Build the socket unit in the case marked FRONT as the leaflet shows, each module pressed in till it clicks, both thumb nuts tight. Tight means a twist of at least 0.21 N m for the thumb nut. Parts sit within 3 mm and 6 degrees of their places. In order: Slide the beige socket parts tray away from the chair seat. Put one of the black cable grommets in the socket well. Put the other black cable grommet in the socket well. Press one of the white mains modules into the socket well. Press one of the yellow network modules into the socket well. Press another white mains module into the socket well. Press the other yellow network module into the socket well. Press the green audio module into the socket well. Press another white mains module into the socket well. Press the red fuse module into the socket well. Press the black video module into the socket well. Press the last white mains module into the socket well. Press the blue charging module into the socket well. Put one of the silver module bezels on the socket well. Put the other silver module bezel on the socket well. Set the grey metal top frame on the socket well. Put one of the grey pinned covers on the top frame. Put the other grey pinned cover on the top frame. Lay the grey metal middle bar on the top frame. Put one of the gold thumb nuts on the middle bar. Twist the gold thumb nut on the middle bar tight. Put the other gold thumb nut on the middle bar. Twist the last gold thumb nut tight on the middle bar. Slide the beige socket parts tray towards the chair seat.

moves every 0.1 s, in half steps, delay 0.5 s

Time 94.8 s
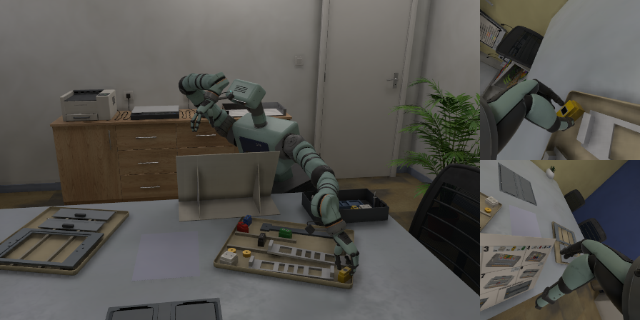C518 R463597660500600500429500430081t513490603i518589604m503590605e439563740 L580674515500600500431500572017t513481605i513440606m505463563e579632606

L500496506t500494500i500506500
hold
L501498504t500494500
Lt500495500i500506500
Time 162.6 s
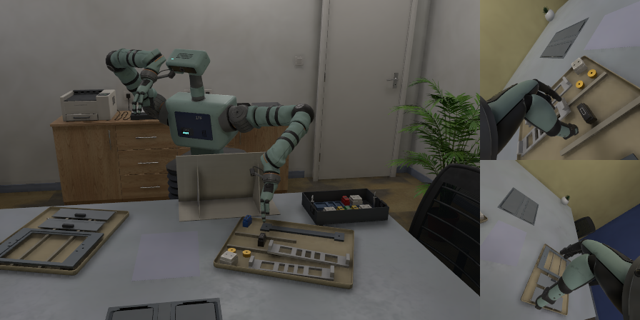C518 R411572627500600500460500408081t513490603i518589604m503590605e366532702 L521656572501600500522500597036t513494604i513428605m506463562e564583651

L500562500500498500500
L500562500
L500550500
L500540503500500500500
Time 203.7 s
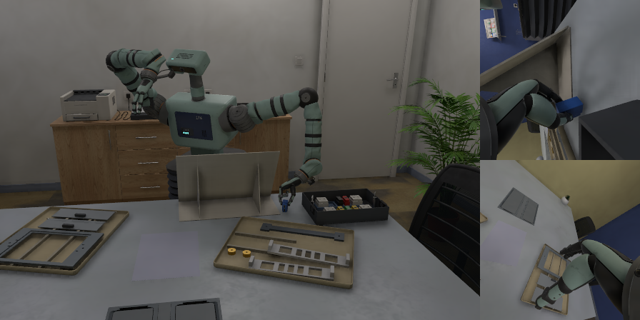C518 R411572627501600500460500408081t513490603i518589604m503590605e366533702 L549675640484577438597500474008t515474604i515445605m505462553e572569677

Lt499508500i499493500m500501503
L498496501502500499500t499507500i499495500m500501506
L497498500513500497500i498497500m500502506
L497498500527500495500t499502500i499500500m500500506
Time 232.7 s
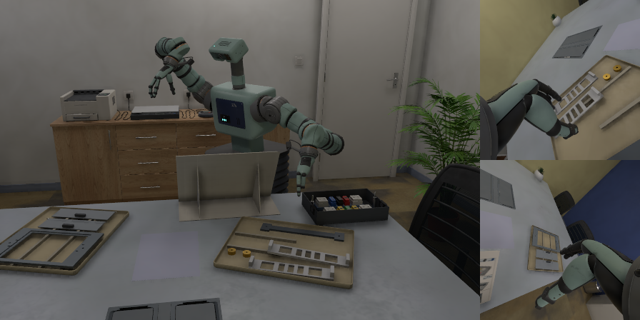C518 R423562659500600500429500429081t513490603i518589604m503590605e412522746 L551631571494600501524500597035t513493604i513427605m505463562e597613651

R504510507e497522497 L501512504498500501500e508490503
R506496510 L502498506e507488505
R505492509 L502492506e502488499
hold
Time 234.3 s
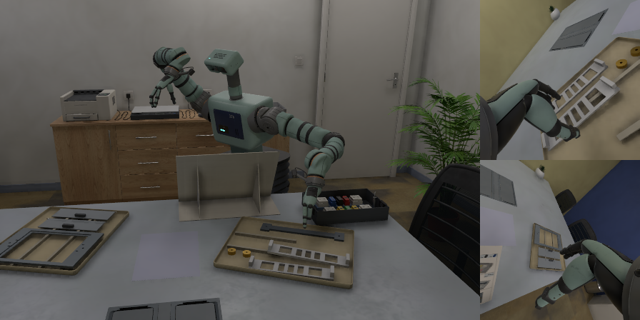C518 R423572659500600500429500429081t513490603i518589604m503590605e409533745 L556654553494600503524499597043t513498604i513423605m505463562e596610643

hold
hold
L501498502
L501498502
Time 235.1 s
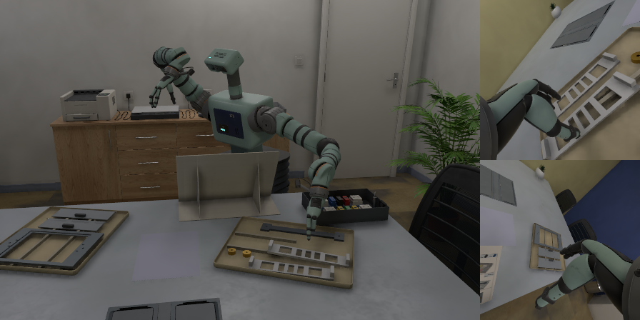C518 R423572659500600500429500429081t513490603i518589604m503590605e409532745 L557658546494600502524500597043t513498604i513423605m505463562e589614638

L499568496
L499558498500502500500
L498546501
L498534504
L498518504
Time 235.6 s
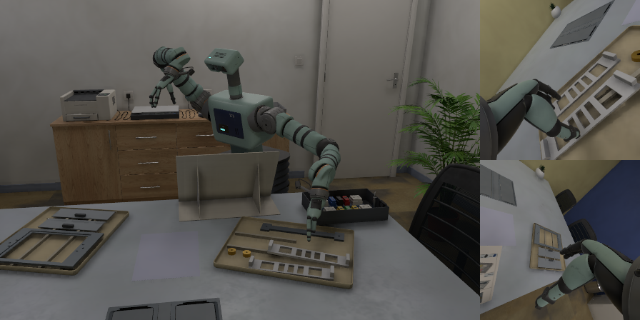C518 R423572659500600500429500429081t513490603i518589604m503590605e409532745 L557661546494600502524500597043t513498604i513423605m505463562e588616638

hold
hold
hold
hold
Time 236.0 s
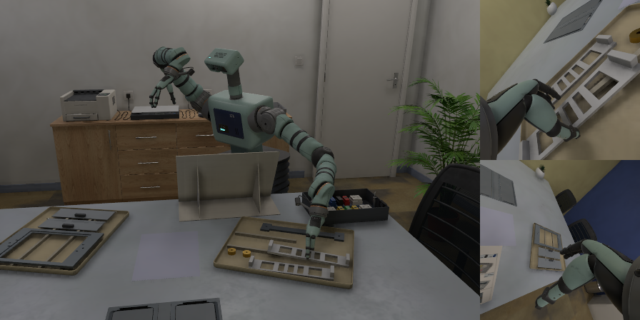C518 R423572659500600500429500429081t513490603i518589604m503590605e409532745 L557676545494600503525499597043t513498604i513423605m505463562e584624637

hold
L501494504
hold
L498494504
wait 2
L501496502t500497500i500503500
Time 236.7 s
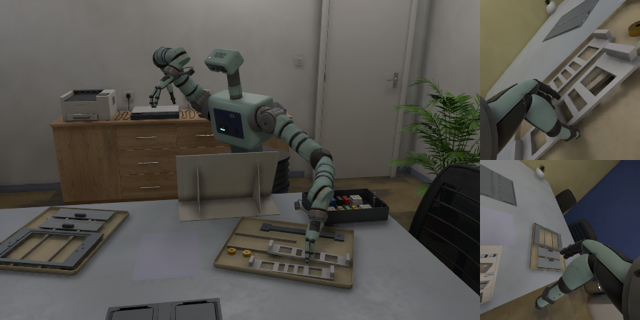C518 R423572659500600500429500429081t513490603i518589604m503590605e409532745 L557678545494600502525499597043t513498604i513423605m505463562e583625637

L501498502t500494500i500505500
hold
Lt500495500i500505500
Lt500496500i500505500
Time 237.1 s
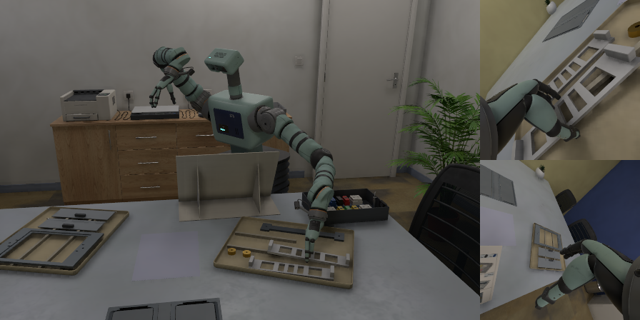C518 R423572659500600500429500429081t513490603i518589604m503590605e409532745 L557678545494600502525499597043t513498604i513423605m505463562e583625638

Lt500498500i500503500
Lt500492500i500509500m500500499
Lt501485499i501516499m500500497
Lt501482498i501518498
L500490503t501481498i501519498m500500497
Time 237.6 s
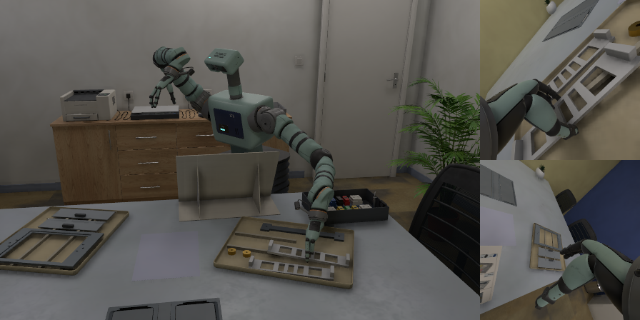C518 R423572659500600500429500429081t513490603i518589604m503590605e409532745 L557678545494600502525499597035t512493604i513428605m505463562e583625638

L500466503t501481498m500500497
L501436504
L503406510m500500497
L507394520
L523418551500494500500
L539452585500490500500m500500498e570466567
L546476603502490499500e568492586
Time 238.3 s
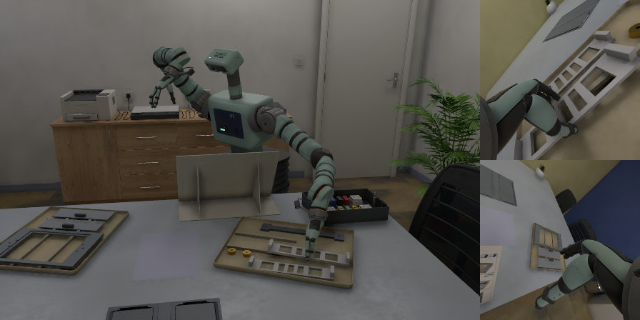C518 R423572659500600500429500429081t513490603i518589604m503590605e409532745 L557676545494600502525499597034t512492604i512429605m505463558e584624638

L550490607502488499500e559502591
L553496608502488499500i502518498m500499498
L553496608502488499500
L551496606502488499500
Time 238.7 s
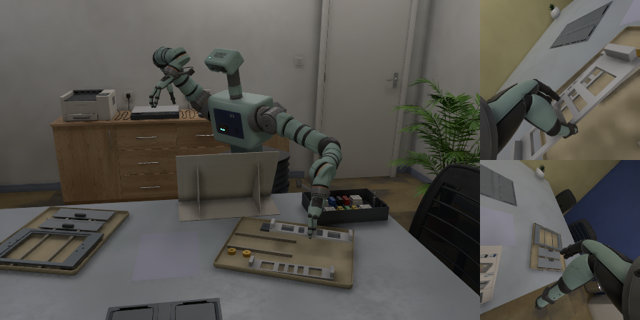C518 R423572659500600500429500429081t513490603i518589604m503590605e409532745 L560657550494600501523500597034t512492605i512430605m505463556e593613642

L553498608503490497500
L554498609503490497500e520502609
L553496608502488499500e502530614
L551496606502488499500e488544615
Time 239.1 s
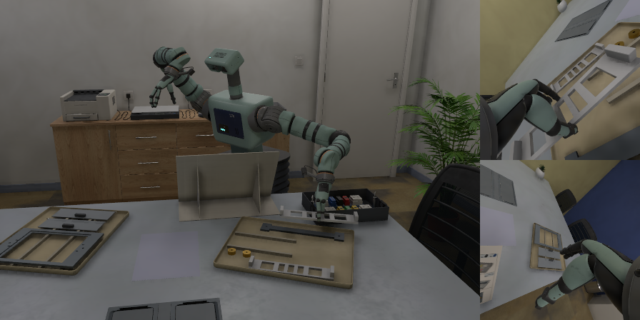C518 R423572659500600500429500429081t513490603i518589604m503590605e409533745 L570655573495600500515500599034t512492605i512430605m505463554e607612663

L553498608502488499500e474546614
L553498608500488497500e462544616
L551498609500488497500e450544611
L551498609502488499500e442536605
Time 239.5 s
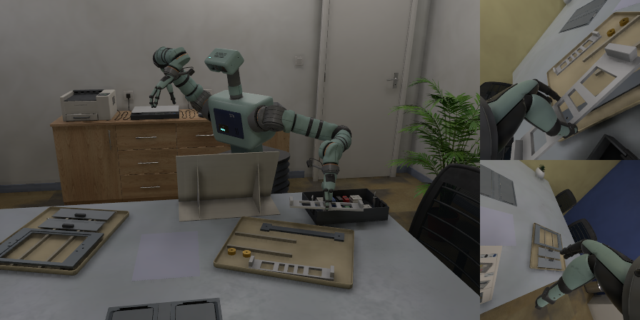C518 R423572659500600500429500429081t513490603i518589604m503590605e409533745 L582655595497600500507500600034t512492605i513429605m505462553e614612687

L551502606502488499500e432538592
L549518600502490499500e427536581
L541538588502490499500e428530567
L525554554e442534537
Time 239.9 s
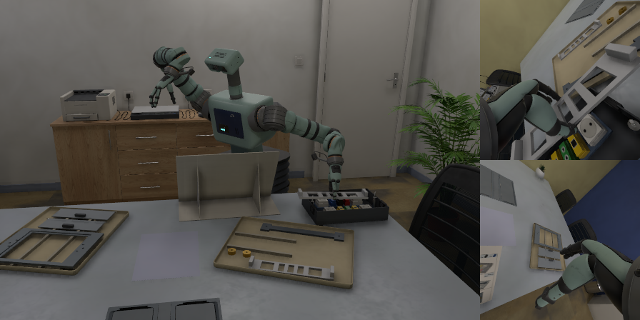C518 R423572659500600500429500429081t513490603i518589604m503590605e409533745 L593654618498600499498501600034t512492605i513429605m505462553e609623713

L510558521e460538505
L501538504
hold
hold
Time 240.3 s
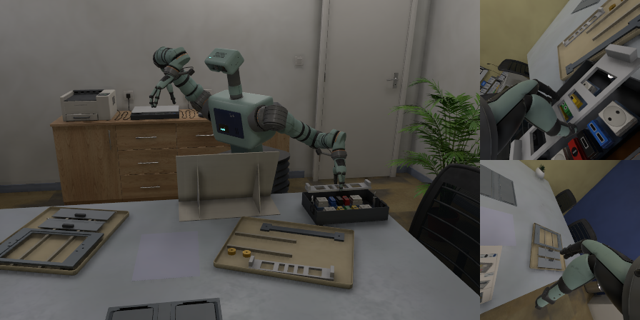C518 R423572659500600500429500429081t513490603i518589604m503590605e409533745 L604656640500600499489501599034t512492605i513429605m505462553e594631734

hold
L500496503503500500500
L503500500508500503500
L504506499515500508500
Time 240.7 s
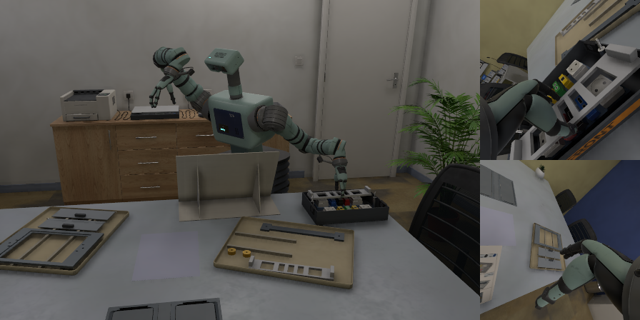C518 R423572659500600500429500429081t513490603i518589604m503590605e409533745 L607667647500600500487500599034t512492605i513429605m505462553e584638738

L504508499516500507500
L503506500513498502500
L501504502508500501500
L500504503503500500500
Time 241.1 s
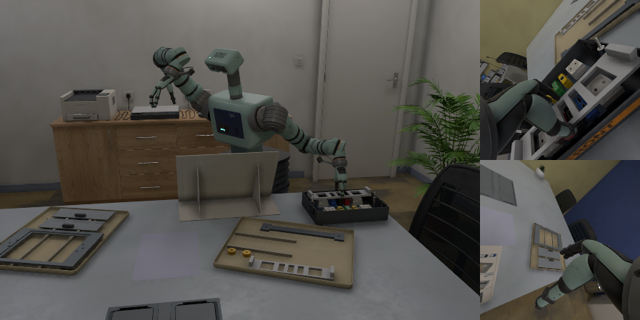C518 R423572659500600500429500429081t513490603i518589604m503590605e409533745 L607667647500600501487499599034t512492605i513429605m505462553e585638738

L500502506
hold
L500502506494500500500
L501506507489500499500
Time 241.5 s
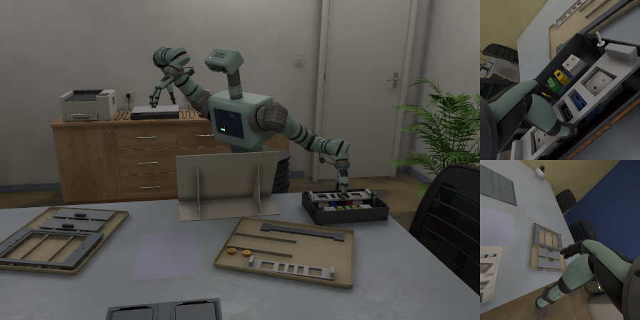C518 R423572659500600500429500429081t513490603i518589604m503590605e409533745 L608670647496599511486488598034t512492605i513429605m505462553e591634735

L500508506485500497500
L500508506485500497500
L500508506490500498500
L500506503
